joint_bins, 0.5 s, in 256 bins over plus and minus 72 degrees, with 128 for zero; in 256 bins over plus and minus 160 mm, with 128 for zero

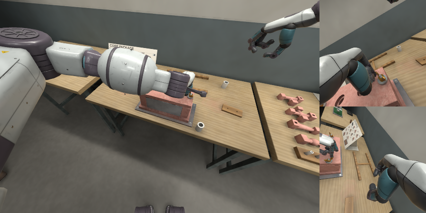R joints 140 77 -100 100 101 -64 -7, 702 -457 384, 0 -1 -100, 87 50 0, 16, tips 24 32 133, 26 84 135, 9 54 93. L joints 118 24 -104 119 26 -68 98, 667 -159 198, 27 -21 -94, -90 30 -32, 0, tips 29 -54 100, 26 -59 153, 8 -55 93. Torso joints 446. Base. Head 0 51. Camera 208 0 616, 63 0 -78, 0 -100 0

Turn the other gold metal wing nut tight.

128 128 128 128 128 128 128 35 128 128 128 128 128 128 128 128 128 127 126 129 126 128 128 128 0 128 128 128 128 129 128 128 128 128 128 128 128 128 128 128
